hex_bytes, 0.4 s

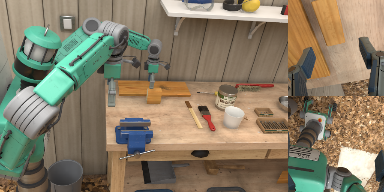R -62 552 864, 0 100 0, 12 0 -99, 116. L 115 834 1461, 0 100 0, 8 0 -100, 68. Base. Camera 964, 5 53 84, 100 -9 0

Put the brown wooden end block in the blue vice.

80080080080080080000080C7E08287F77F981D696800800800
